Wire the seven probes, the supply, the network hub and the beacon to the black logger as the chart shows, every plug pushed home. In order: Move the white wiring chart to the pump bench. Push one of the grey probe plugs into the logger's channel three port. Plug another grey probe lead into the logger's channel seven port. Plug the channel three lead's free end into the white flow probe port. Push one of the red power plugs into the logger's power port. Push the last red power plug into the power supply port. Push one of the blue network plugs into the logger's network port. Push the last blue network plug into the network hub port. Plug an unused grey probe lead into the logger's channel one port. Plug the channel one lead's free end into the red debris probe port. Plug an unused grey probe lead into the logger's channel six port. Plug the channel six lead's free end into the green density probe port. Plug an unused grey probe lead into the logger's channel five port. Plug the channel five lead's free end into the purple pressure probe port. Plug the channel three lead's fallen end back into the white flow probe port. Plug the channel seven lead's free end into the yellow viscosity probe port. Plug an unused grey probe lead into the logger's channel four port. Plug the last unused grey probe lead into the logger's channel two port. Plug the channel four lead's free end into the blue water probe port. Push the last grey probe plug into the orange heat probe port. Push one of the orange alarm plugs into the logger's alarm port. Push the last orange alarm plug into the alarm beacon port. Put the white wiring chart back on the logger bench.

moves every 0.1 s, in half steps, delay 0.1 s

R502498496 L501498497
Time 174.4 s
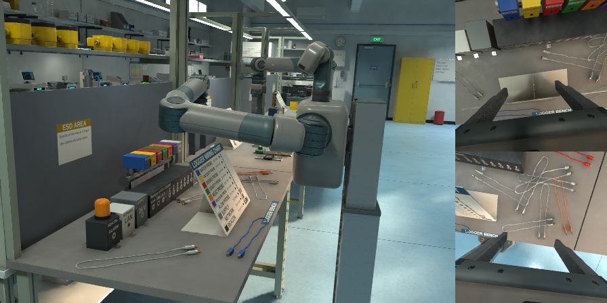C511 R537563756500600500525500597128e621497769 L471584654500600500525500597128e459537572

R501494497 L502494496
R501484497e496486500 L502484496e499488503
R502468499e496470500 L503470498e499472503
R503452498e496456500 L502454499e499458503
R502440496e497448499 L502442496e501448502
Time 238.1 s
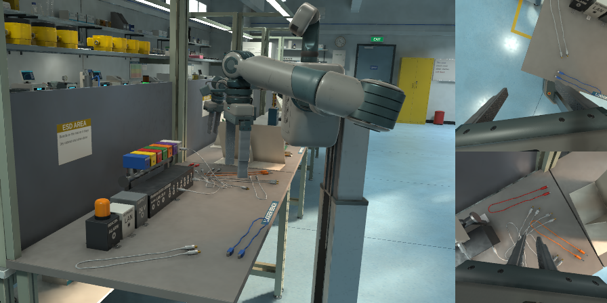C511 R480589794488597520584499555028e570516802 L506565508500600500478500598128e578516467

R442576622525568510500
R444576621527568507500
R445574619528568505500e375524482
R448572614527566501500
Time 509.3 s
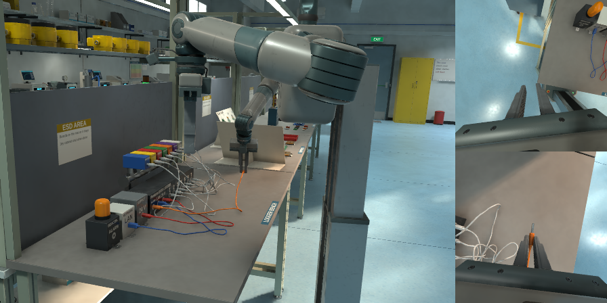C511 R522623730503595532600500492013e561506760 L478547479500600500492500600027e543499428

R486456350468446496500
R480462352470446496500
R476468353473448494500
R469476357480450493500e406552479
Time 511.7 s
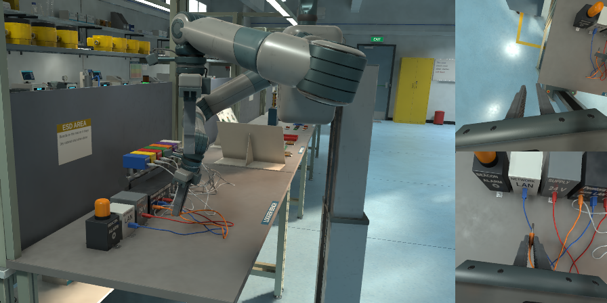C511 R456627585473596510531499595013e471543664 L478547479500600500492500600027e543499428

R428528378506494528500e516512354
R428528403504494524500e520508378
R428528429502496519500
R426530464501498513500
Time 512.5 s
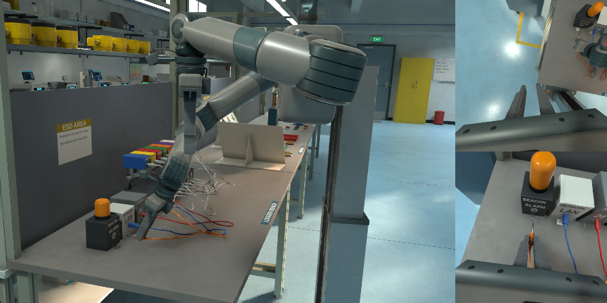C511 R430638561455589513527499596013e476546630 L478547479500600500492500600027e543498428

R488504507499500503500
R499500503
hold
hold
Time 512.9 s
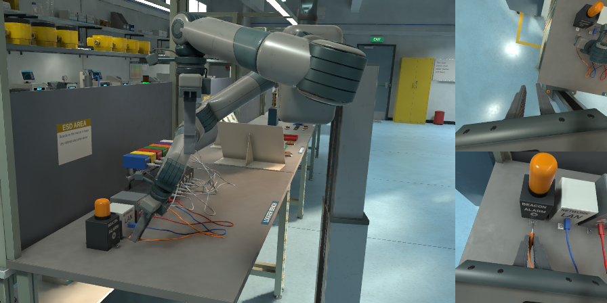C511 R427639562455588513527500596013e476546630 L478547479500600500492500600027e543499428

hold
hold
R502496504e496494495
R502496506
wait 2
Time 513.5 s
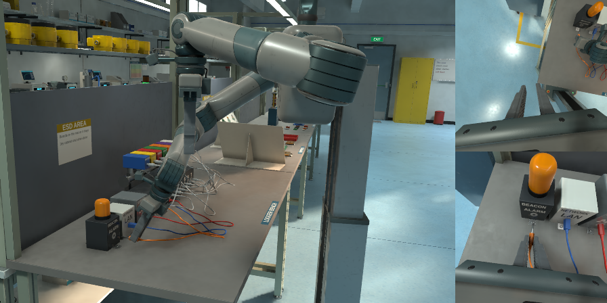C511 R427639562454588513527500596013e476546630 L478547479500600500492500600027e543499428

hold
R488496503
R475496507
R466496508
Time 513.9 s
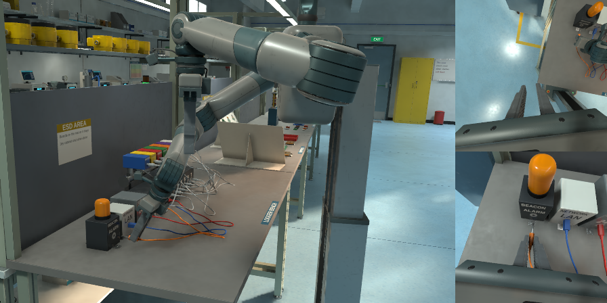C511 R426639562455588513527500596013e476546630 L478547479500600500492500600027e543499428

R469496509
R473498509
R478498509
R480498509
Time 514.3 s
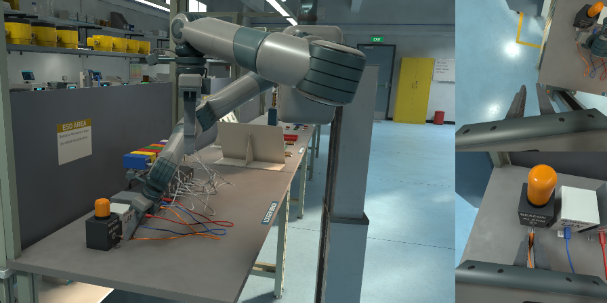C511 R420639564455588513527500596013e475545629 L478547479500600500492500600027e543499428

R482496508
hold
R495498504
hold
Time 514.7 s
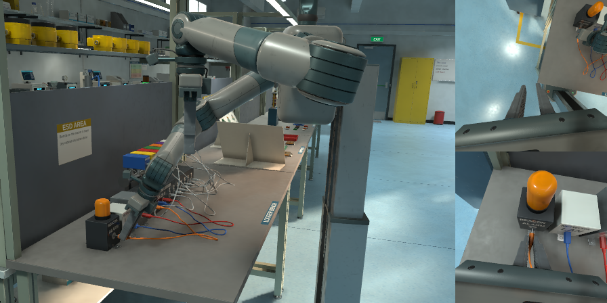C511 R417639564455588512527500596013e475545629 L478547479500600500492500600027e543499428

hold
R490498507
R482498508
R478498509
R476498510
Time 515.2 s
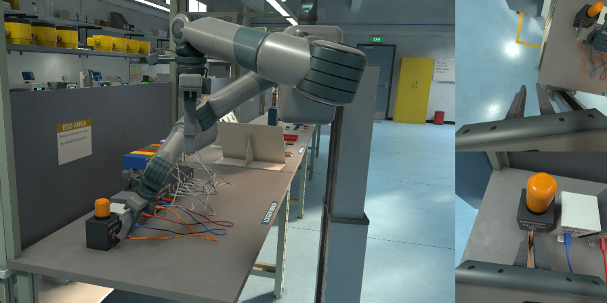C511 R416639565455588513527500596013e475544628 L478547479500600500492500600027e543499428

R472498512e499490487
R468498512
R472498512
hold
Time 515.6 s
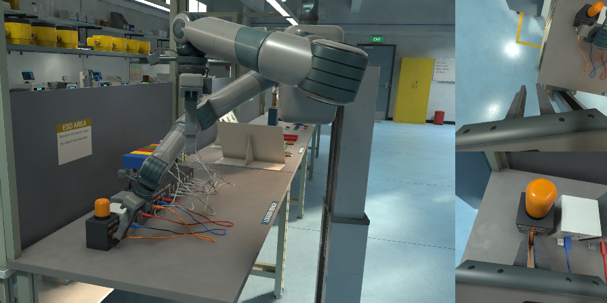C511 R414639565456589512527500596013e475543627 L478547479500600500492500600027e543498428

hold
R490498507
R493498505502500504514
R495498504
hold
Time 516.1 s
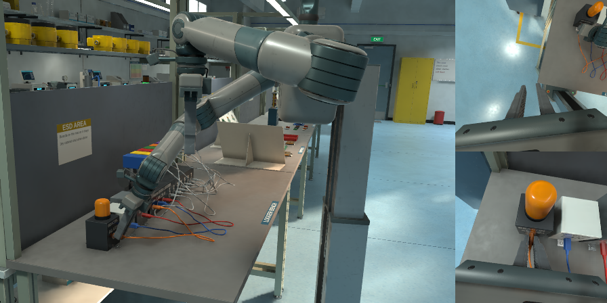C511 R413639565456589513527500596018e475543627 L478547479500600500492500600027e543498428

hold
hold
hold
hold
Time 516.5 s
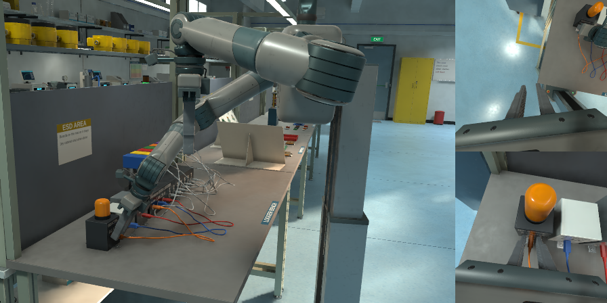C511 R412639566455588513527499596027e475543627 L478547479500600500492500600027e543499428

hold
hold
R511480500
R523462497
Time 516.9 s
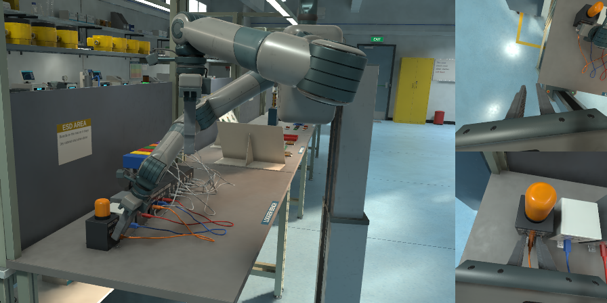C511 R412639566455588513527499596027e475543627 L478547479500600500492500600027e543498428

R540448492
R554446490
R573448488e485482522
R585446494499500498500e484482524
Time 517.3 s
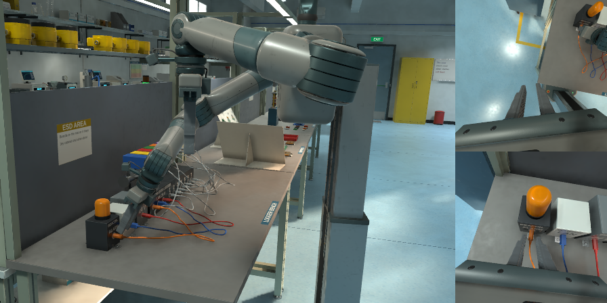C511 R418632564455588513527500596027e473541631 L478547479500600500492500600027e543499428

R568428521498500496500e474470546
R537404551499500494500e467456571
R513396581498500490500e462442595
R504400601497500488500e466440608
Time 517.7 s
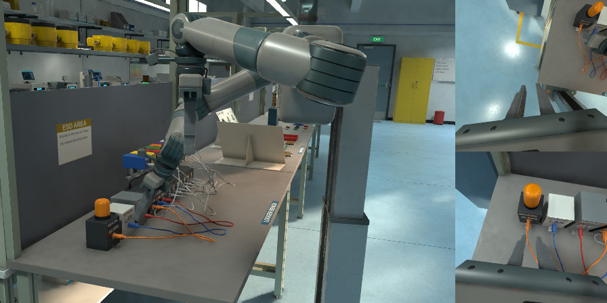C511 R430619566456589512526500596027e468535640 L478547478500600500492500600027e543499428

R502416617499500487500e475444619
R502432627499500487500e487452627
R501442634498502486500e498456633
R502450641497502484500e509458638
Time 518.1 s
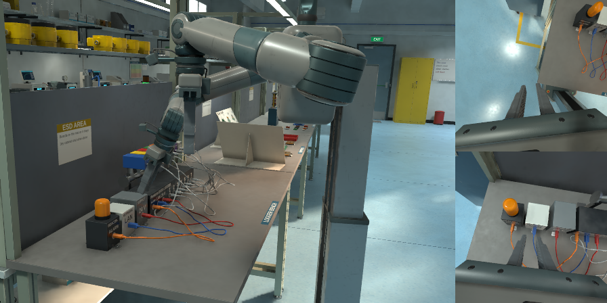C511 R430604585462592510526500597027e463525662 L478547479500600500492500600027e543499428

R501452643497502484500e518456638
R501452645496500485500e528458636
R500454643496500486500e535456633
R502456643496500486500e543456625
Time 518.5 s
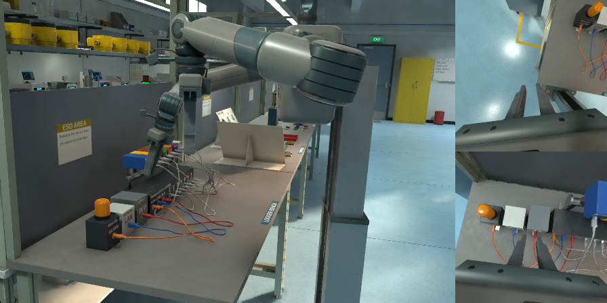C511 R430595610470595508526500596027e466518688 L478547479500600500492500600027e544499428

R502462643498500486500e549456618
R502466643497500484500
R503472644497502484500
R501476645496502485500
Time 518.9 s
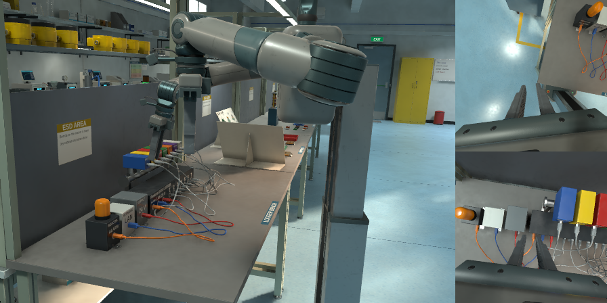C511 R430588636479598506526500597027e475510711 L478547479500600500492500600027e544499428

R502484647496500486500
R502490647496500486500e567474580
R502494647496500485500
R501496645496500485500
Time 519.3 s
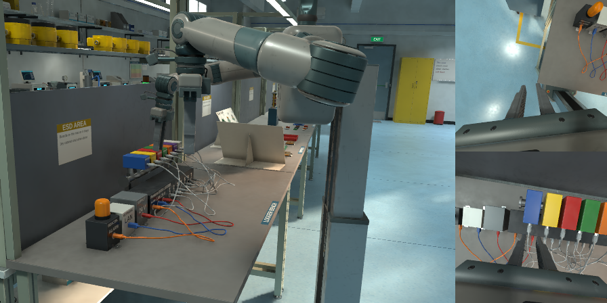C511 R430585662488599503526500596027e488506728 L478547479500600500492500600027e544499428

R503498638496500486500
R504498627497500488500
R504498601498500490500
R503498573
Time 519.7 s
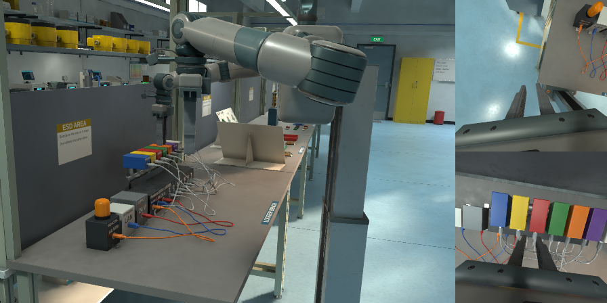C511 R430584687497600500526501596027e499503738 L478547479500600500492500600027e544499428

R501498539501500497500
hold
hold
hold
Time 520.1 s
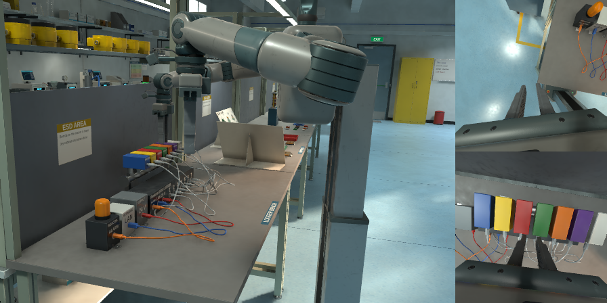C511 R430584697500600500526500596027e502503741 L478547479500600500492500600027e544499428

hold
hold
hold
R506480499
R513460501500498500500e502480504
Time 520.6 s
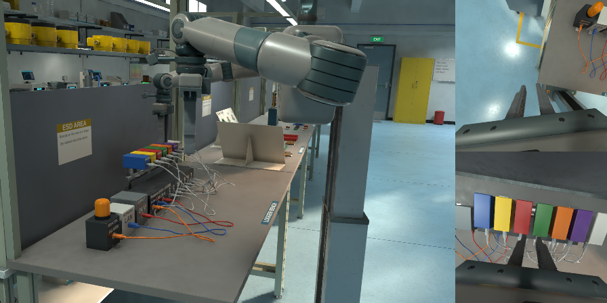C511 R430584696500600500526500596027e502503741 L478547479500600500492500600027e544499428

R519444505498490501500e512468512
R526442515497478499500
R530454530496458500500
R535468546493442499500
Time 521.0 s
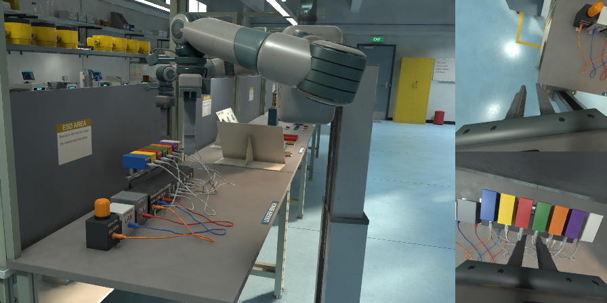C511 R433575698500600499518501598027e504498743 L478547479500600500492500600027e544499428

R536480554491430499500
R536484559491426499500
R538484558490426498500
R539484560492426497500
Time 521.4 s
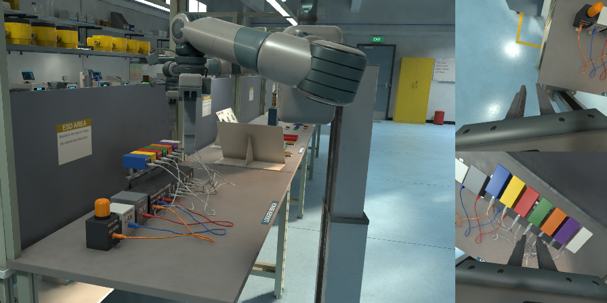C511 R439571707501600494475506597027e513496748 L478547479500600500492500600027e544499428

R538482558491424495500
R538484558493424494500e527490512
R540484559493424494500e524486511
R541484561495424493500
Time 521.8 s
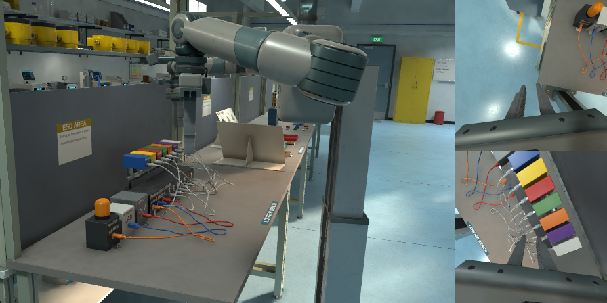C511 R446569718508599491434512574027e520496752 L478547479500600500492500600027e544499428

R539484561495424493500
R539482561497426493500
R539482561499426492500
R540482563499426492500
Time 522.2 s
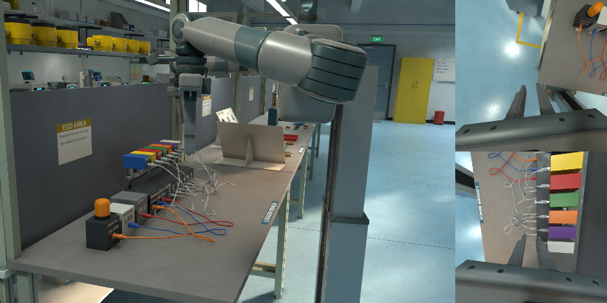C511 R453566729516599493408517536027e524494754 L478547479500600500492500600027e544498428

R538482564501424491500
R538484564501424491500
R537484565502424490500
R537484565502426490500e521488508
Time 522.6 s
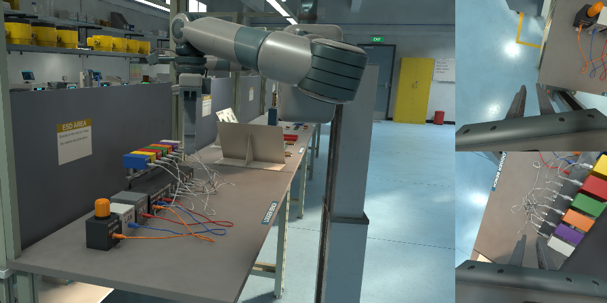C511 R459563740522598502403522490027e527493755 L478547479500600500492500600027e544498428

R537482565503426492500e524484509
R536482565505424491500
R537482565505424491500
R534482564506426493500
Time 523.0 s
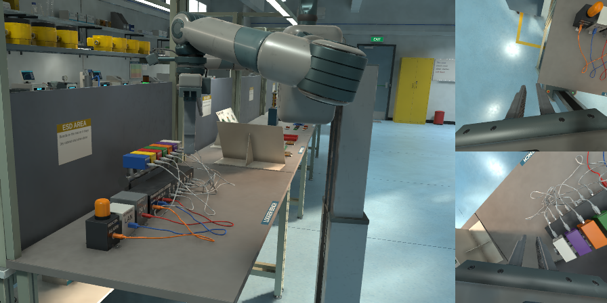C511 R465560752523596515419528448027e533490757 L478547479500600500492500600027e544499428

R531484563506430493500
R526484556507436495500
R521488543506450498500
R515490530504464498500
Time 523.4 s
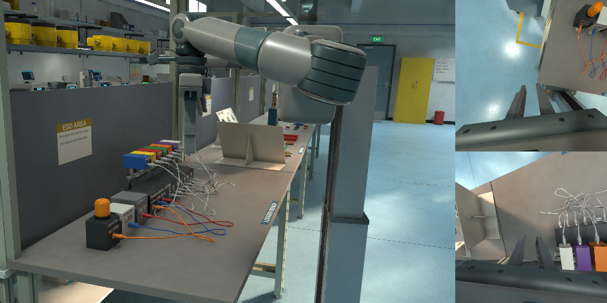C511 R470558763518594528449533420027e541490759 L478547479500600500492500600027e544499428

R510494518504480498500
hold
hold
R502498499500500500500
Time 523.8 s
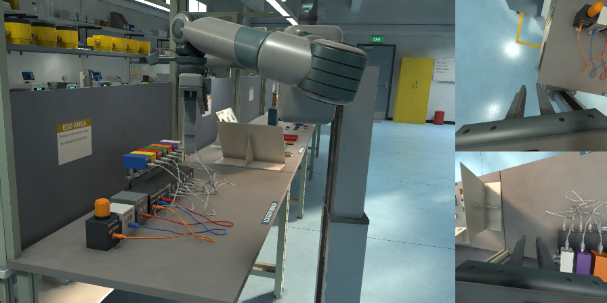C511 R472557766515594531460535415027e545490760 L478547479500600500492500600027e543499428

hold
hold
B498494498
B495484495
B491472491
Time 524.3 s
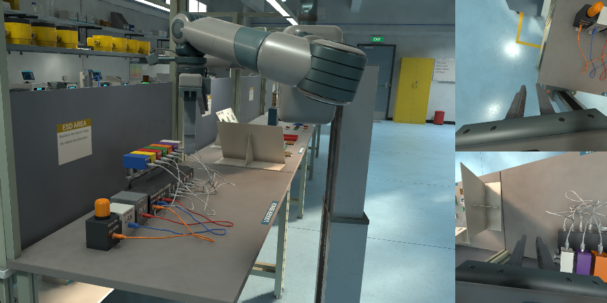C511 R472557767515594531460535415027e546490761 L478547479500600500492500600027e543499429

B487462487
B483453484
B481446482
B480442481
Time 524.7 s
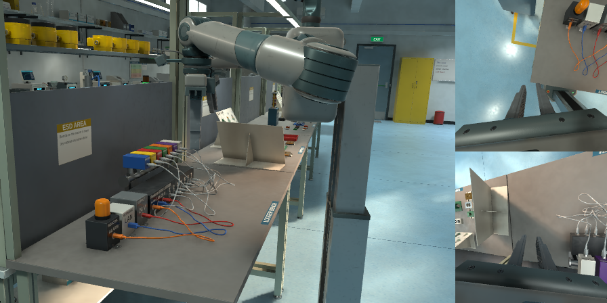C511 R486557785516594531456535417027e560490776 L481547498500600500496500600027e545499445

B479440480
B478439479
B479441480
B481446481
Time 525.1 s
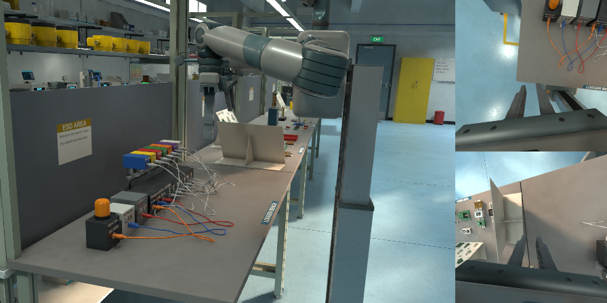C511 R510557815518594530452535420027e583490802 L488547529500600500502500600027e548499472

B483452483
B486460486
B490470490
B494481494
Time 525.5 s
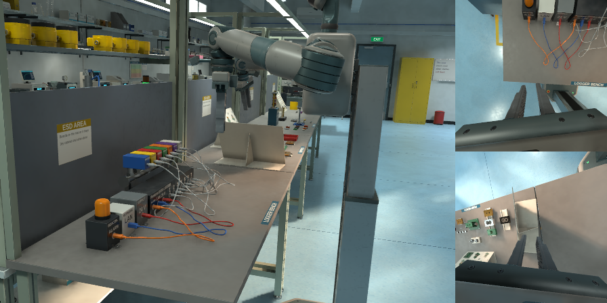C511 R532557839519594528447534422027e603490821 L495546554500600499507501600027e552499494

hold
hold
hold
hold
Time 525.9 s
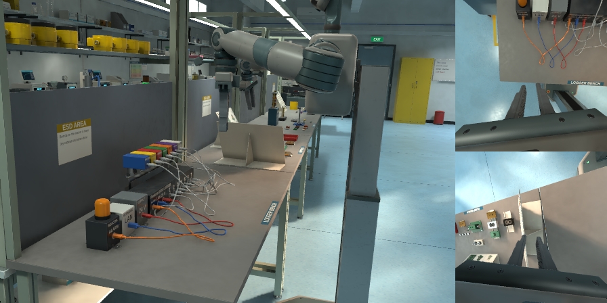C511 R536557843520594528447534423027e608490825 L496547559500600500508500600027e553499498

hold
hold
hold
hold
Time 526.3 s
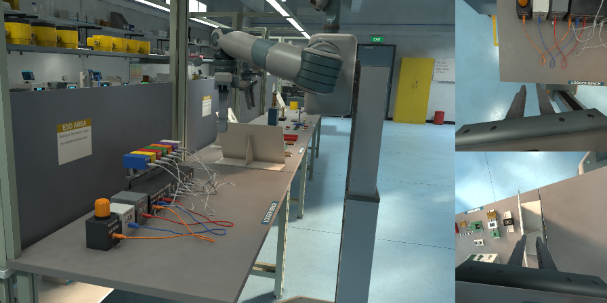C511 R536557843520594528447535423027e608490825 L496547559500600500508500600027e553499498

hold
hold
hold
hold
